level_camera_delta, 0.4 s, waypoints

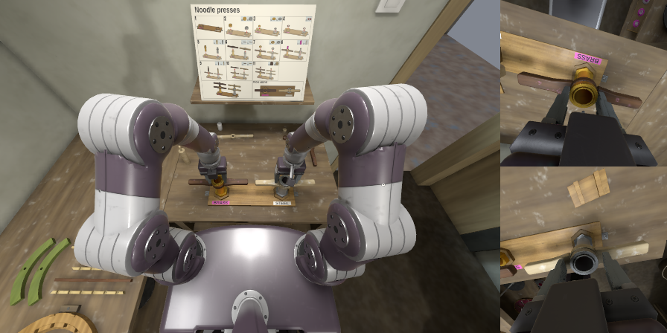R 146 613 337, 1 100 -1, 100 -1 -2, 70. L -133 613 338, 0 100 0, -100 0 -6, 51. Base. Head 0 57. Camera 759, 0 84 54, 100 0 0

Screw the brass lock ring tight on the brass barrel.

R500501500500500500474 L500500500500500500519 B500500500 E499500
